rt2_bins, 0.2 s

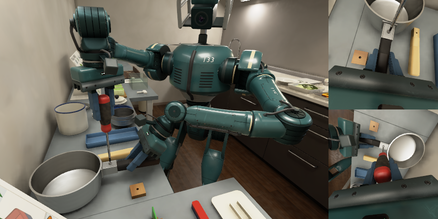R 557 -84 1081, -1 0 -100, 97 -22 -1, 29. L 517 -38 909, 49 -46 -74, -68 -73 1, 27. Base. Camera 859 244 1280, -82 -41 -40, -47 88 3

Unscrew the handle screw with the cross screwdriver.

0 129 128 122 128 128 146 252 128 128 128 128 128 128 255 128 128 128
